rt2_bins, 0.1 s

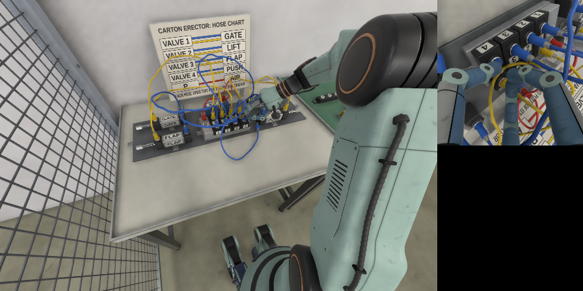R 507 -78 102, 28 62 -73, 60 48 64, 11, tips 0 -21 147, 5 1 141, -12 9 145. Base. Head -17 53. Camera 52 188 553, 58 -18 -80, -29 -96 0

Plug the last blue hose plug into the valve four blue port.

0 126 123 132 128 128 128 181 128 128 128 128 128 128 126 129 128 128 128 128 128 128
